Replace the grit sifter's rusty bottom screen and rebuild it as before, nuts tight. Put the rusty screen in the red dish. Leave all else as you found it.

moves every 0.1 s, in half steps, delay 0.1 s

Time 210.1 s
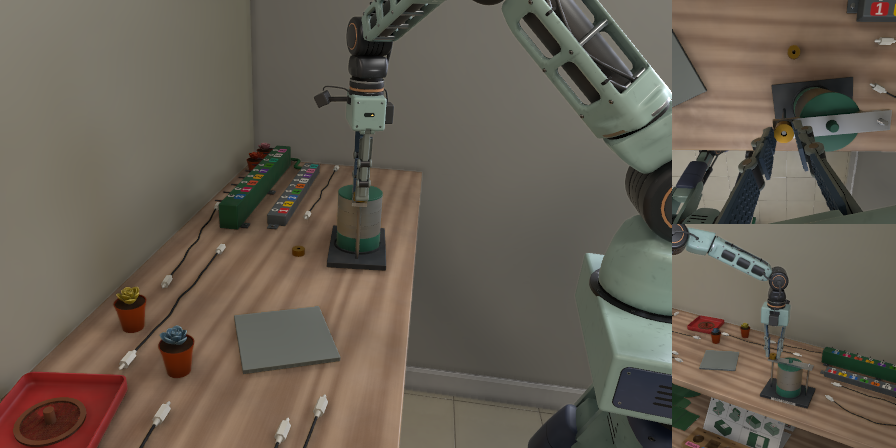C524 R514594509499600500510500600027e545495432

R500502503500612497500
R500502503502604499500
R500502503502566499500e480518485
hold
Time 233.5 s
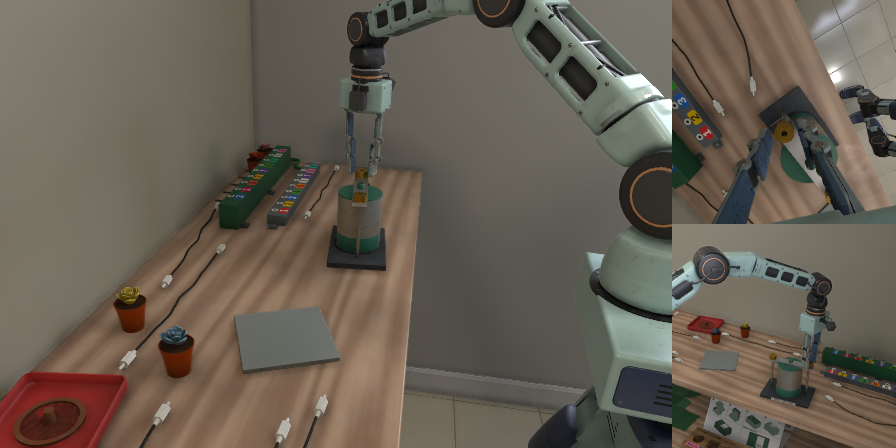C524 R515593543500600500598500479037e565505474

R500500500501386502500
R500500500501414502500
R500498500500458500500
hold
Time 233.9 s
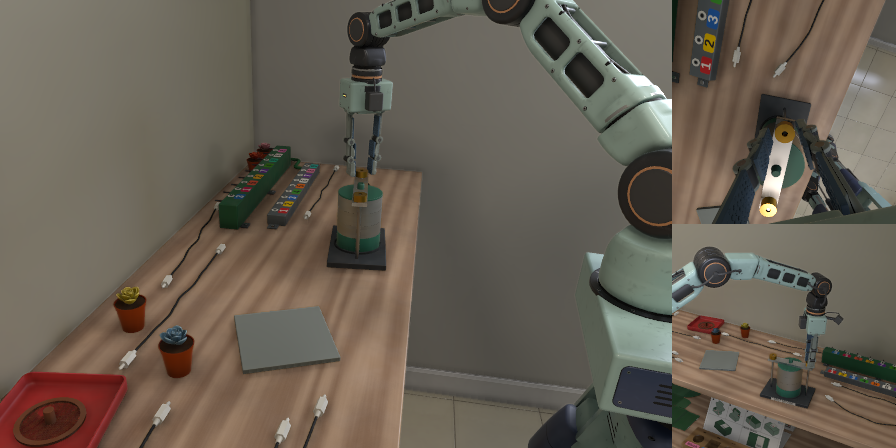C524 R516593543500600500588500547037e568505476

hold
R500500500500502500481
hold
hold
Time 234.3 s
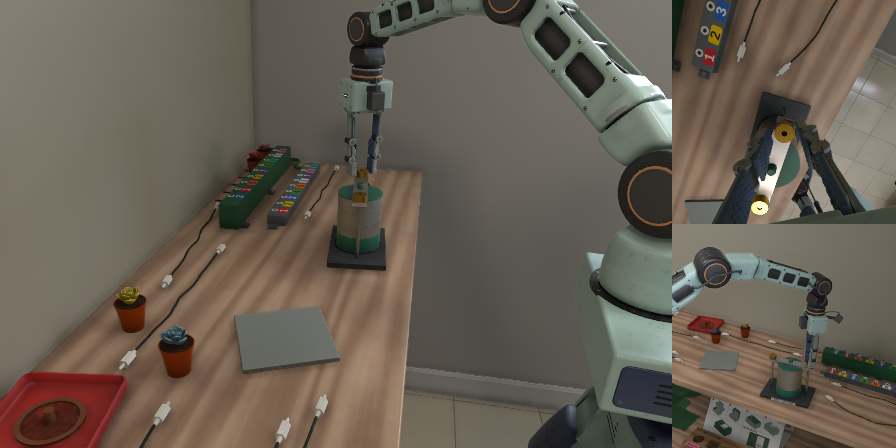C524 R516593543500600500588500548035e568505476

hold
hold
hold
R499500498500524500500
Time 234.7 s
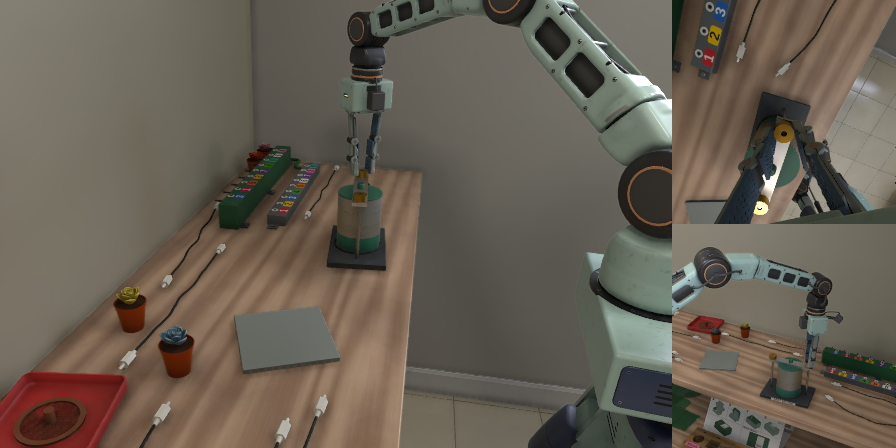C524 R516593543500600500588500548027e568505476

R499502498500568500500
R499502498500600500500
R499502498500610500500
R499502498499612498500
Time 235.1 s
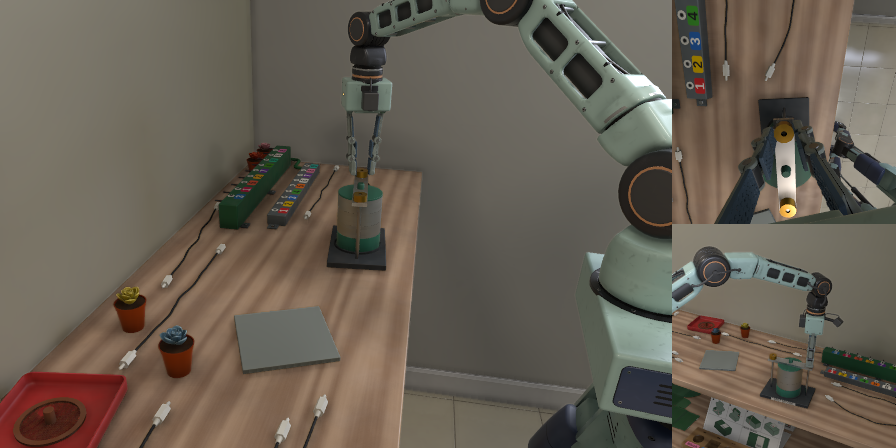C524 R516593543500600500600500496027e566504473

R500502500499612498500
R500502500499612498500
R499502498499610498500
R499502498499612498500e476506484
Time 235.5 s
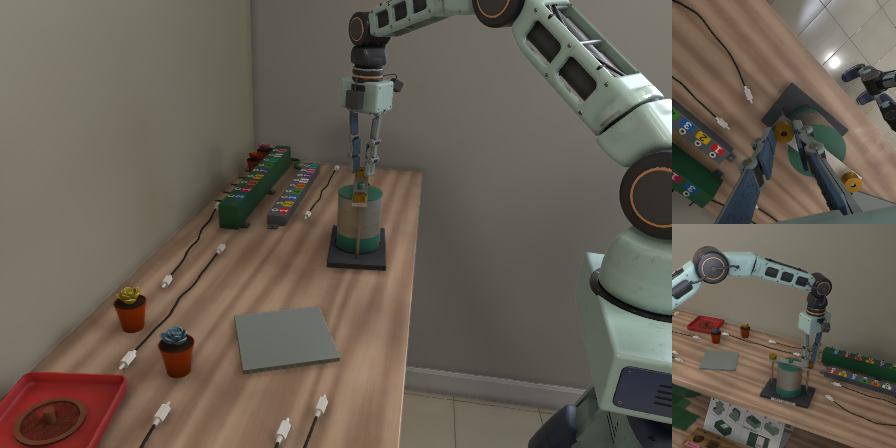C524 R516593543500600500564500423027e562504471

R499502498499612498500
R500502500499610498500
R500502500499612498500
R500502500499612498500
